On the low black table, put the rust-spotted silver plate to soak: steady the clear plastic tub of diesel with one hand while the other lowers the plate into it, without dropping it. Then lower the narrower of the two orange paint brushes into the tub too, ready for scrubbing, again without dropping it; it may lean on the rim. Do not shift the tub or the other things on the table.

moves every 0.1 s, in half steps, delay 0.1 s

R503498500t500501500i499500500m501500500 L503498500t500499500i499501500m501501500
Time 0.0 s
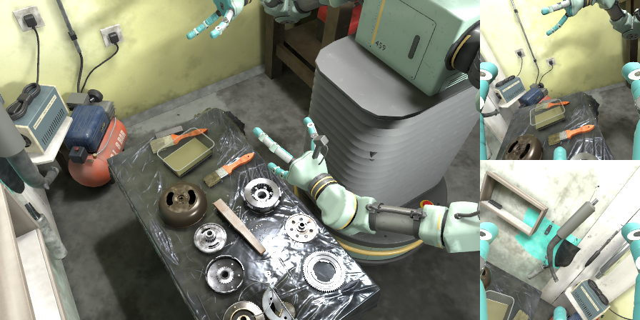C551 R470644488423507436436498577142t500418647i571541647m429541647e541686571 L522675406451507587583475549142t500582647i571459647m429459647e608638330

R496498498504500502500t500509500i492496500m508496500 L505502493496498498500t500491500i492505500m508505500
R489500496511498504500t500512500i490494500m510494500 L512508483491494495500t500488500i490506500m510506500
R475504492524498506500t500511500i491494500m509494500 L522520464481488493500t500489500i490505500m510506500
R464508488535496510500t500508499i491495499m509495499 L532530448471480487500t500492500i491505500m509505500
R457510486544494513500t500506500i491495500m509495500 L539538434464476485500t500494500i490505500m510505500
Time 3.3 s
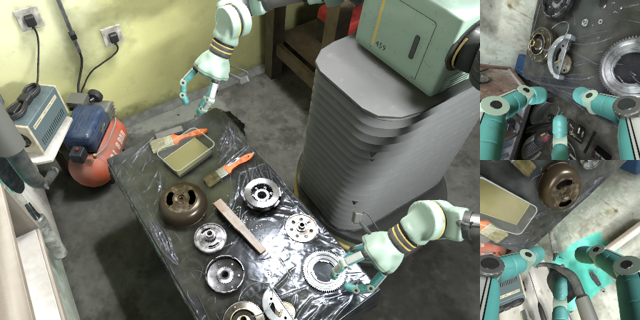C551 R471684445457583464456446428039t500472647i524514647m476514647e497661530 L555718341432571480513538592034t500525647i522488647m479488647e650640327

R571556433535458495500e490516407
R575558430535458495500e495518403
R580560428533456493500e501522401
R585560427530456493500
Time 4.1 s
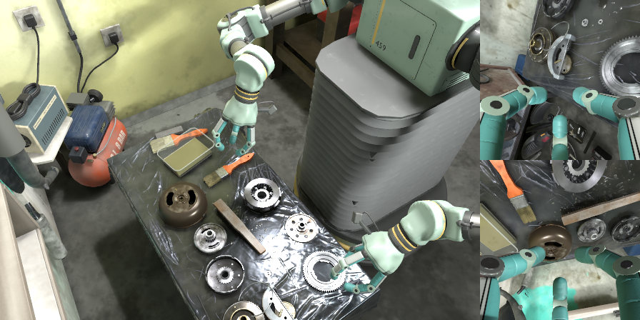C551 R493702425474594479490475404039t500472647i524514647m476514647e497665505 L555718341432571480513538592034t500525647i522488647m479488647e650640327

R604570419525454490500e543540386
R610570419523454486500e552544387
R610570419521454488500e560542388
R611568418520456486500e568542391
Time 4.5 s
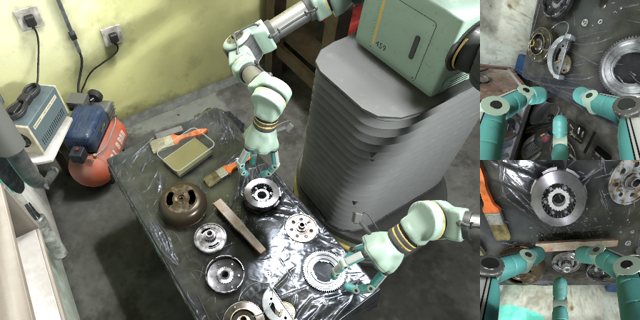C551 R511714412485598488515490402039t500472647i524514647m476514647e504671483 L555718341432571480513538592034t500525647i522488647m479488647e650640327

R612570419517456486500
R609566422515458487500
R606562427513460487500
R591552437511466488500
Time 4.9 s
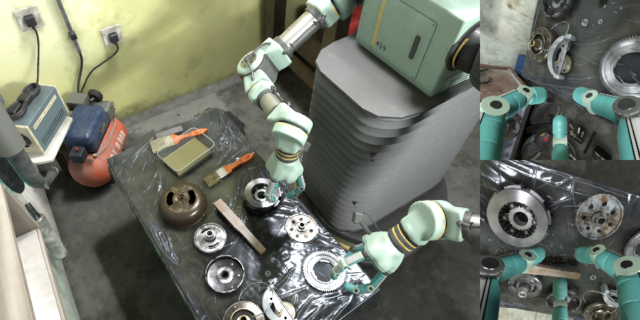C551 R526724401494600495534497406039t500472647i524514647m476514647e512676472 L556718341432571480513538592034t500525647i522488647m479488647e650640327

R574540451508474491500
R548526467505484493500
R528514484
hold
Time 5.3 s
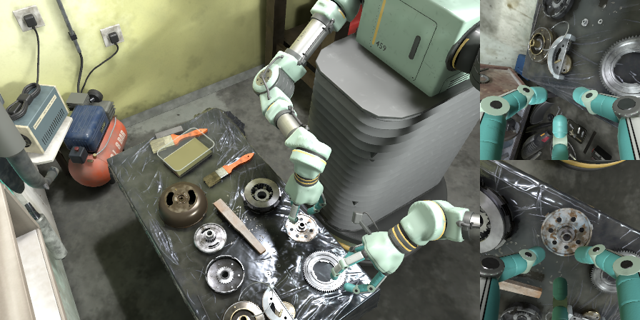C551 R538731393499600500548500412039t500472647i524514647m476514647e522679461 L556718341432571480513538592034t500525647i522488647m479488647e650640327

hold
hold
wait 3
R500494503 L501494504
hold
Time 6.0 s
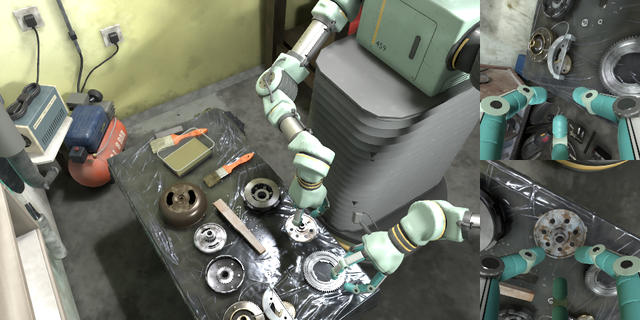C551 R540732392500600500549500413039t500472647i524514647m476514647e524679460 L555718341432571480513538592034t500525647i522488647m479488647e650640327

hold
hold
hold
R501518504t500501500i499499500m501499500
R502542506t500505499i494496498m506496498e524532506
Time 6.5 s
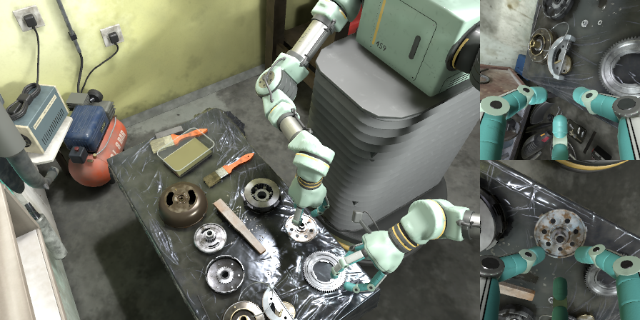C551 R540732392500600500549500413039t500472647i524514647m476514647e523679460 L556718341432571480513538592034t500525647i522488647m479488647e650640327

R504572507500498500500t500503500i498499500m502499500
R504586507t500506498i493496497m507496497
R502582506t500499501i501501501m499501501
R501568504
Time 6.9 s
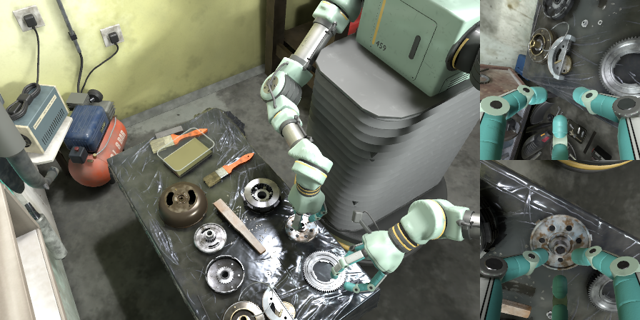C551 R540742393500600500550500413028t500477646i519511645m481511645e527684461 L556718341432571480513538592034t500525647i522488647m479488647e650640327

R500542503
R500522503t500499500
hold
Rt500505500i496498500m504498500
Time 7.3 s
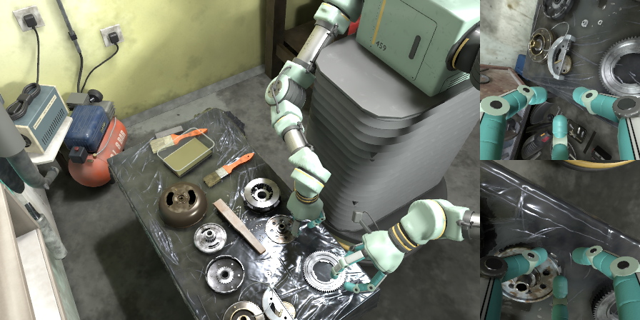C551 R540750393500600500550500414033t500475647i521513647m479512647e530689462 L556718341432571480513538592034t500525647i522488647m479488647e650640327

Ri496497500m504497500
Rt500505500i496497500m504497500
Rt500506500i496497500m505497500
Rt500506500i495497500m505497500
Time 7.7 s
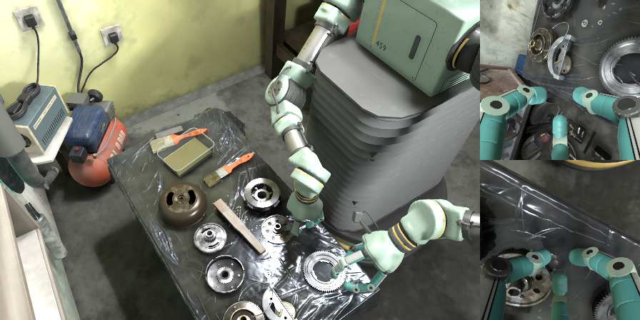C551 R540750393500600500550500413023t500481647i517510647m483510647e530689462 L556718341432571480513538592034t500525647i522488647m479488647e650640327

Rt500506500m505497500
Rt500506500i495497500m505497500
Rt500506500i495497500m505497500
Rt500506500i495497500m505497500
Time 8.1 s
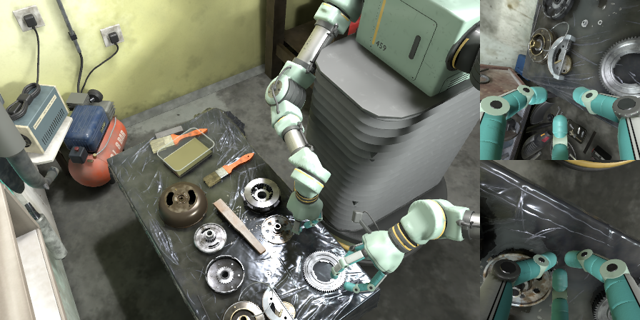C551 R540750393500600500550500413011t500488647i512507647m488507647e530689462 L556718341432571480513538592034t500525647i522488647m479488647e650640327

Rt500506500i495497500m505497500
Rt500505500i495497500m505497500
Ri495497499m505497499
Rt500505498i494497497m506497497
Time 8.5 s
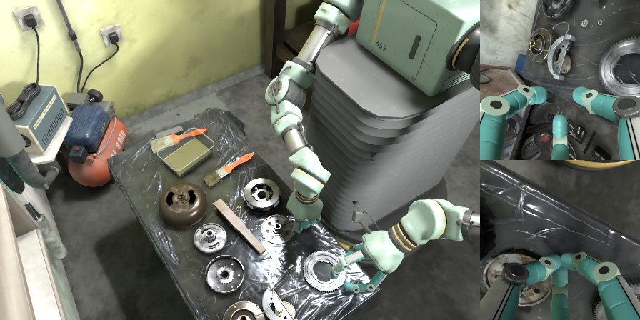C551 R540750393500600500550500413000t500493648i508504648m492504648e530689462 L556718341432571480513538592034t500525647i522488647m479488647e650640327

Rt500506497i493496496m507496496
hold
Rt500506497
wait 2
R501476502t500504498i496497497m504497497
R501454502t500495499i504502499m497502499
R498428501t500484499i512507499m488507499
R490416501500496500500t500484499i514508500m485508500
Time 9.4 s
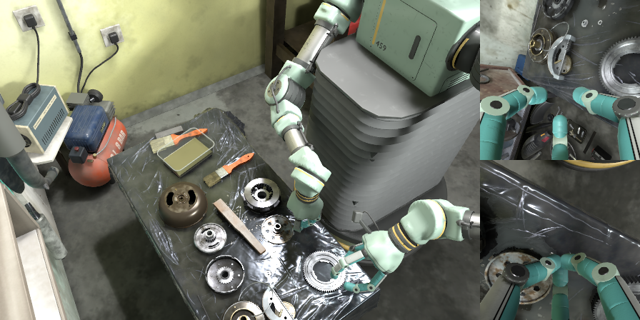C551 R540748393500600500550500413000t500493647i507504647m493505647e530688462 L556718341432571480513538592034t500525647i522488647m479488647e650640327

R462424498500484500500t500486500
R429442496500470500500m493504500
R405472496500460500500t500497500
R400498495500460500500
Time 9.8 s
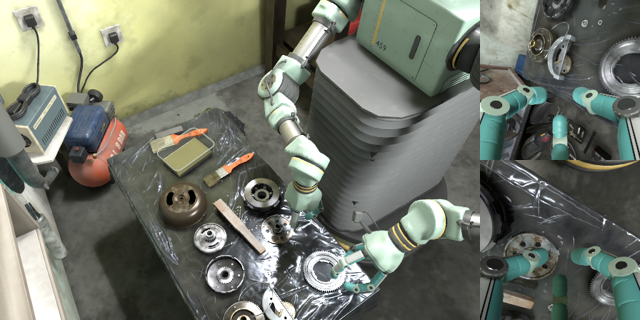C551 R536737392500600500555500417032t500476647i520512647m479512647e524682462 L556718341432571480513538592034t500525647i522488647m479488647e650640327

R422524497500468500500
R450544500
R477554501498490501500
R493556501
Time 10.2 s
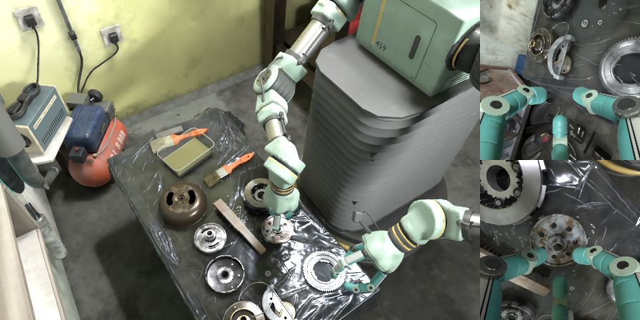C551 R522740391500600500570500428034t500475646i521512647m478513647e523681462 L555718341432571480513538592034t500525647i522488647m479488647e650640327

R498554501
R501548502
R501534502
hold
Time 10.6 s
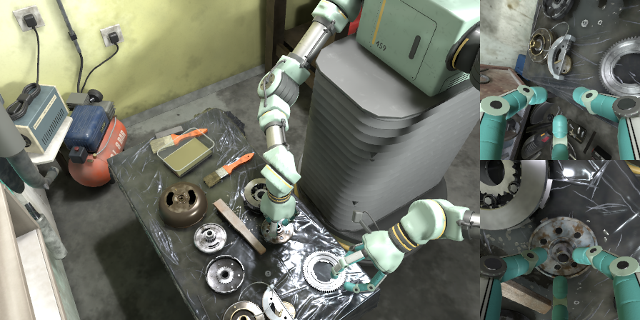C551 R522748391500600500570500429034t500475646i521512647m478513647e526684462 L556718341432571480513538592034t500525647i522488647m479488647e650640327

hold
Rt500504500i496497500m503498500
Rt500505500i495497500m504497500
Ri495497500
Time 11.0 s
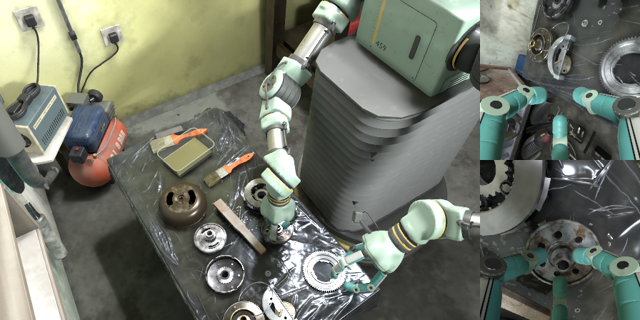C551 R522750391500600500570500429033t500476646i521512647m479512646e526684462 L556718341432571480513538592034t500525647i522488647m479488647e650640327

Rt500505500i495497499m504497500
Rt500505500i499499499m504498500
Rt500505500m504498500
Rt500505500m505498500
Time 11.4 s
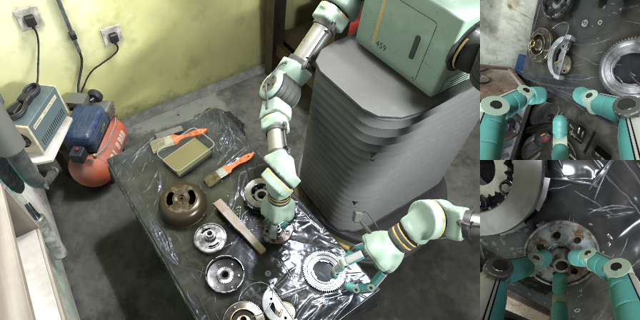C551 R522750391500600500570500429020t500483646i516509647m484509647e526684462 L556718341432571480513538592034t500525647i522488647m479488647e650640327

Rt500505500m504498500
Rt500499500m504497500
Rt500499500m505497500
Rt500504498i497498499m504498498
Rt500511496i490494495m510494494
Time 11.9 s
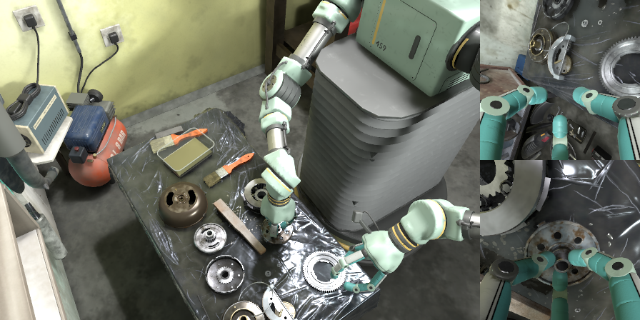C551 R522750391500600500570500429016t500485647i517509646m488507647e526684462 L556718341432571480513538592034t500525647i522488647m479488647e650640327

Rt500516493i483491491m516491489
Rt500513493
Rt500511495i486492493m513492492
hold
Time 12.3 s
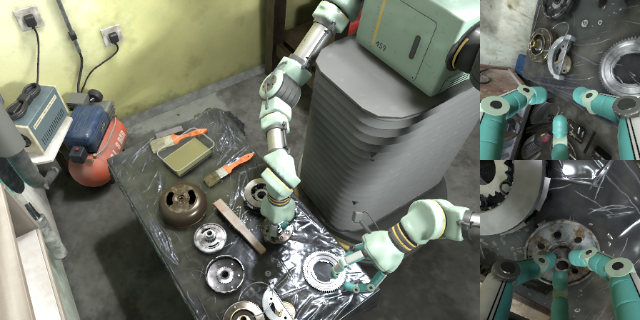C551 R522750391500600500570500429014t500487647i517510646m489507647e526684462 L556718341432571480513538592034t500525647i522488647m479488647e650640327

hold
R500476503 L488500517497504500500
R500454503 L475502539497508500500
R500426503 L454504570493514498500e435534497
R497408505500498500500 L437508597490520498500e409548500
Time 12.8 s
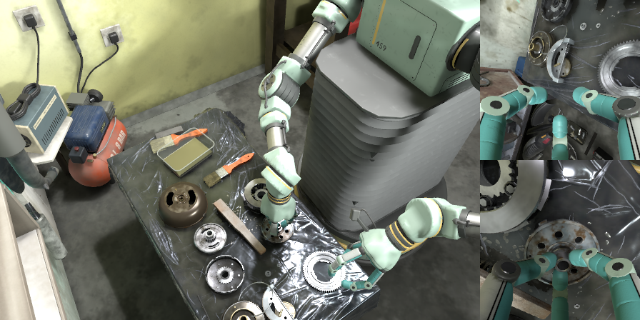C551 R522745391500600500570500429014t500488647i517510647m489506647e525683462 L553719345432571481516539591034t500525647i522488647m479488647e646641327

R482402523499492498500t500511494i485491492m514492491 L426510614489524496500
R462406542497484497500t500513493i483490490m515491489e447472539 L421512623489526496500
R437428568493472495500t500514492i481489489m517490488 L417510626489526496500
R415454589492464494500t500514492i481488488m518489487 L417512626489526496500e357544528
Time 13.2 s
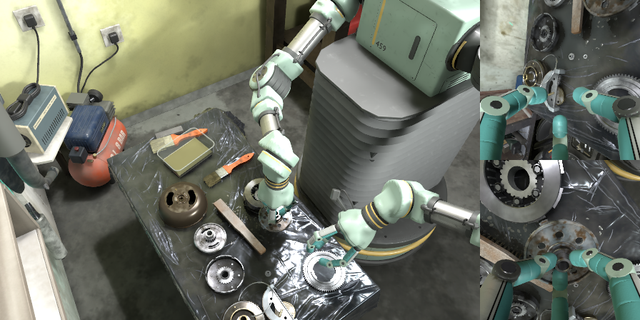C551 R519733394500600499573499432014t500488646i517511647m489506647e519679464 L543720360431571485526543586034t500525647i522488647m479488647e634647327

R403478602491458492500 L419512627487526497500e363548536
R398490609491456492500 L417512626487526497500e369554546
R396494610491456492500 L417512629487528497500e371550555
R395494611491456492500 L416512627489528496500e369540562
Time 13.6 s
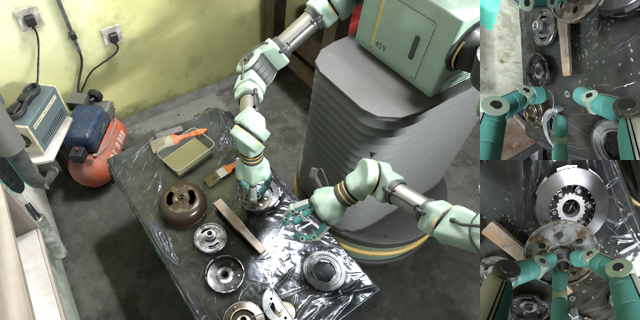C551 R503730411506600494587492452014t500488646i516511647m489506647e509679483 L528723381431572491540548578034t500525647i522488647m479488647e608657334

R395494611491456492500 L416512627489528496500e367526569
R395496611491456492500 L417512626489528496500e370518575
R395496611491454492500 L417514626489528496500e373512582
R393494610489454493500 L417514626488528495500e378508588
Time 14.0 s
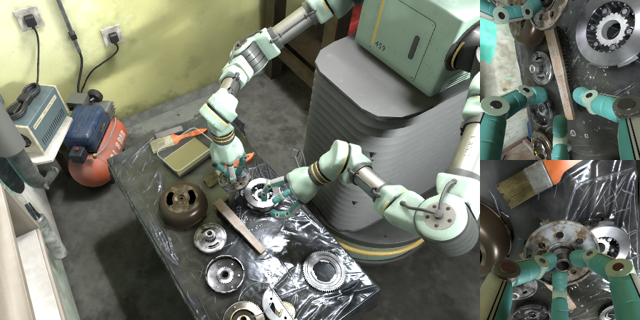C551 R487729427512599492595486473014t500488646i516511647m489506647e505679498 L515726400431573497552552568034t500525647i522488647m479488647e589661344

R393494610489454493500 L417514626489526493500e385506596
R396494610489456493500 L417512626491526495500e391500601
R396494610489456493500 L419514625491528495500e398496606
R398494609491456495500 L419514625491528495500e405492608
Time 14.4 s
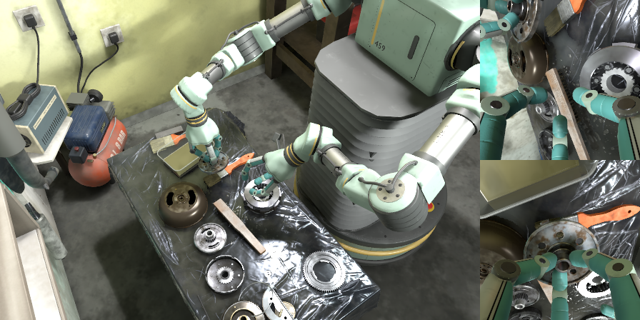C551 R473729441518598490598482494014t500488646i516511647m489506647e503677504 L504728417433575501561553559034t500525647i522488647m479488647e575661355

R401494603491456495500 L419514625491528495500e412490613
R409494594492460494500 L419514625491528495500e418490620
R429494577493466495500 L419514625491528495500e426488624
R448494556495474497500 L419514622491530495500e433490632
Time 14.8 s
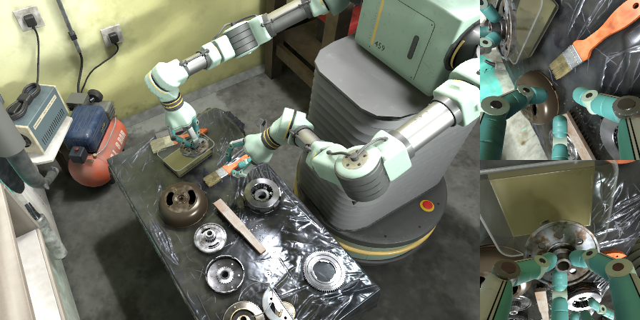C551 R458729457524597490596478516014t500488646i516511647m489506647e500672507 L492731436436577507570554546034t500525647i522488647m479488647e561660372

R471494534 L423514616491528495500e444488630
L429512609492526496500e454490626
L442508590495520497500
R501494502 L457504567496516498500
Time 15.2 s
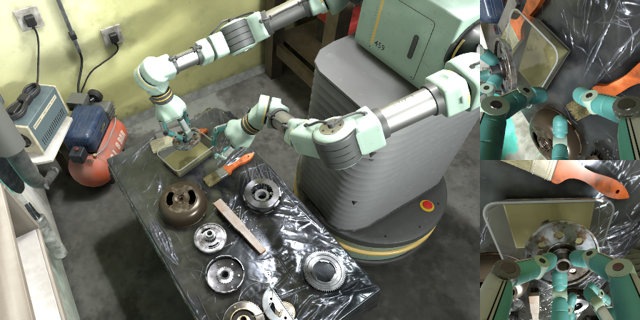C551 R452729463526596490594477525014t500488646i516511647m489506647e498668505 L480734453440579512578554533034t500525647i522488647m479488647e552658391

L474500540
hold
hold
L501498502
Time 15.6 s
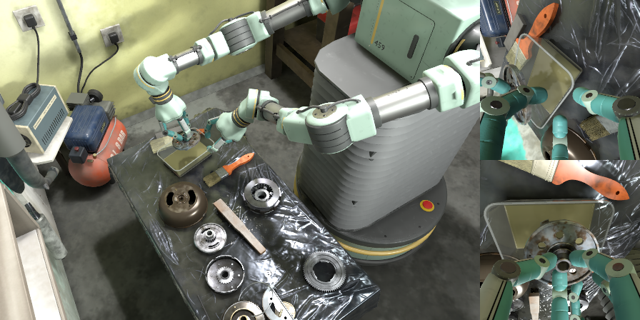C551 R452729463526596490594478525014t500488646i516511647m489506647e498668505 L475734460441580514580554528034t500525647i522488647m479488647e549658401

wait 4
L504496499
R506494501 L506496498
hold
L503496497
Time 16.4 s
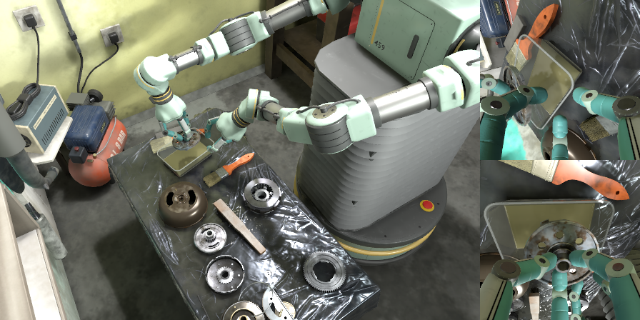C551 R452729463525596490594478525014t500488646i516511647m489506647e498668505 L475735460441580514580554528034t500525647i522488647m479488647e549658401

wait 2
L500512500
L499526498500502500500
L496542501
L494550502
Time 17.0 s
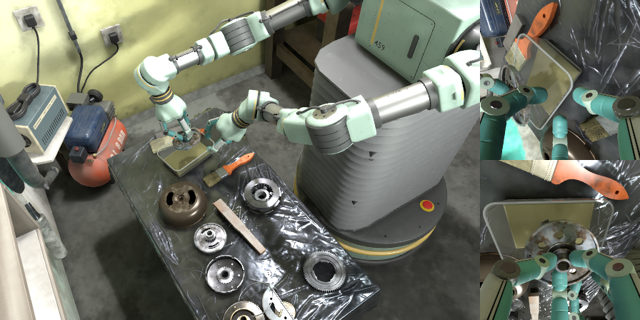C551 R452729463525596490594478525014t500488646i516511647m489506647e498668505 L475737460441580514580554528034t500525647i522488647m479488647e550660402

L491546502
L494540502
L497524500
hold
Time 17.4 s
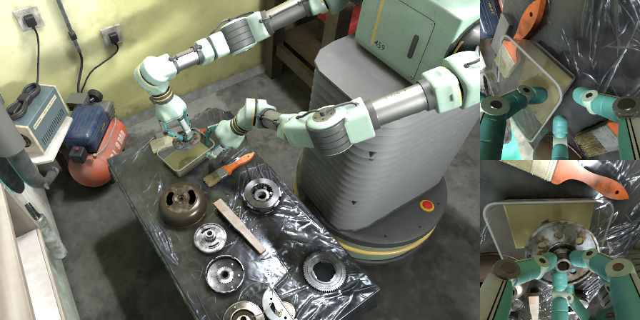C551 R452729463525596490594478525014t500488646i516511647m489506647e498668505 L473743460442580514580554527034t500525647i522488647m479488647e551664406

L502502499
Lt500495500i496502500m504502500
Lt500487500i490506500m511506500
Lt500487500i490506500
